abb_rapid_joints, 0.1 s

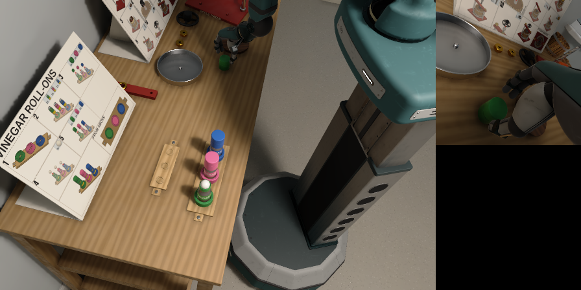R joints 66 85 98 -41 0, 265 -421 59, 0 0 -100, 41 -91 0, 51, tips 15 14 124, 24 80 126, 7 80 125. Torso joints 971. Base. Camera 577 514 987, -18 -52 -84, -97 22 8
MoveAbsJ [65.9,85.4,98.5,-40.7,0.1], vmax, fine, tool0;
g_MoveTo 51.4;
Set_thumb [14.9,13.8,124.5];
Set_index [24.0,80.3,125.8];
Set_middle [6.6,80.1,125.2];
Set_torso [970.7];
Set_base [0.0,0.0,0.0];

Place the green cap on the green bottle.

MoveAbsJ [65.9,88.2,95.5,-40.7,0.1], vmax, fine, tool0;
g_MoveTo 48.4;
Set_thumb [14.9,17.3,124.5];
Set_index [24.0,78.3,125.9];
Set_middle [6.6,78.7,125.2];
Set_base [0.1,0.0,0.0];
